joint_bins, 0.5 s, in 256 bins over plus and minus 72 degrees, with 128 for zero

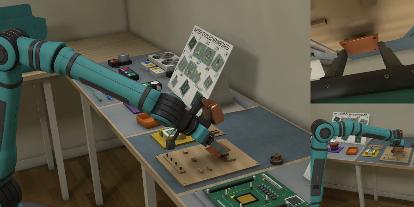R joints -16 13 100 47 42 -73, 811 335 45, 35 61 -71, -87 49 0, 67. Camera 1596 -920 763, -59 73 -35, 79 60 -8

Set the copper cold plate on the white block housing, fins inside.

116 115 141 109 125 152 133
